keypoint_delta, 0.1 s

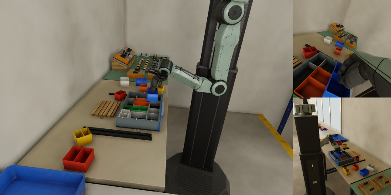R 61 508 1167, -22 97 8, 8 -6 99, 0, tips 19 47 148, 30 64 150, 7 65 150, -13 51 67. Base. Camera 653, 2 43 90, 100 -4 0

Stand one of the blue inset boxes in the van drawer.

R513507481505500502508500501t502516494i498492497m500494497r500499501 B500500500
